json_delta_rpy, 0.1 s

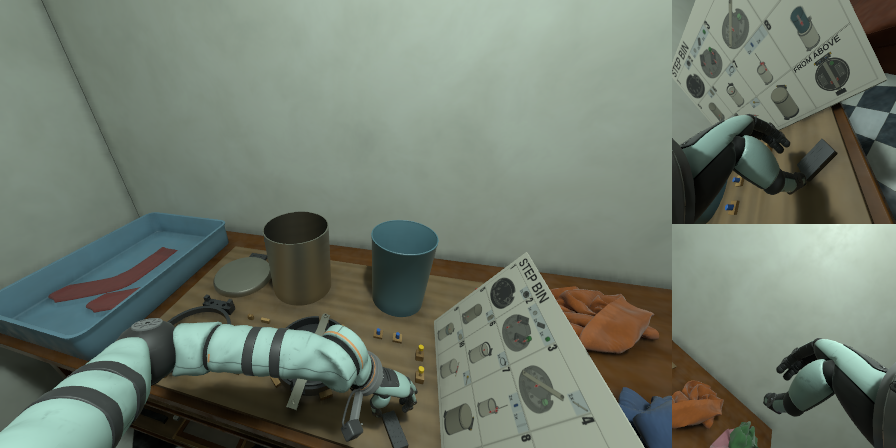R 474 -550 1308, 50 0 -87, 87 -1 50, 30, tips 13 18 104, 18 61 105, 3 61 105. L 408 4 871, 1 0 -100, -48 88 0, 39, tips 13 -14 104, 17 -65 105, 3 -66 105. Base. Camera 137 23 1419, 84 24 -49, 26 -96 -3

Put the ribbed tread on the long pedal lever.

{"left": {"position": {"x": -2.8, "y": -2.2, "z": -3.9}, "rotation": {"roll": -0.1, "pitch": 0.3, "yaw": 0.5}, "grip": 0.49}}
